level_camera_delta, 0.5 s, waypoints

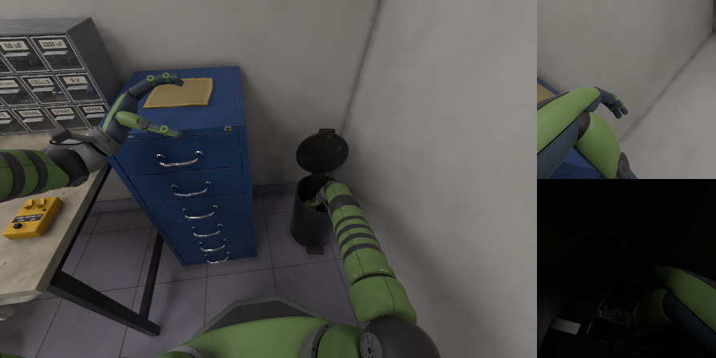R 237 1063 696, 14 99 -8, -97 15 17, 71, tips 15 3 147, 23 88 144, 6 89 145. L -200 247 446, 99 -4 14, 15 42 -90, 118, tips 15 27 141, 23 -110 144, 6 -110 144. Camera 1184, 0 73 68, 100 0 0

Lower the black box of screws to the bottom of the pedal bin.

R500544500500500500485t501522502i499479497m500487497 L500546500500500500500
